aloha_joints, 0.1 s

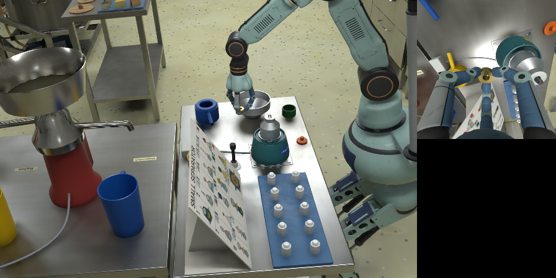R joints 10 12 110 2 47 -146, 416 -79 185, 1 0 -100, -69 72 -1, 21, tips 0 -19 145, 16 10 145, -16 9 144. Torso joints 183. Base. Camera 488 1333 1063, 3 -82 -58, -100 2 -9
[0.183, 0.204, 1.920, 0.042, 0.826, -2.541, 0.15, 0.000, -0.019, 0.145, 0.016, 0.010, 0.145, -0.016, 0.009, 0.144, 0.183, 0.000, 0.000, 0.000]

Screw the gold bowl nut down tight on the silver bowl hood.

[0.152, 0.066, 2.060, 0.036, 0.830, -2.742, 0.05, 0.000, 0.000, 0.135, -0.005, -0.005, 0.131, 0.004, -0.003, 0.132, 0.183, 0.000, 0.000, 0.000]
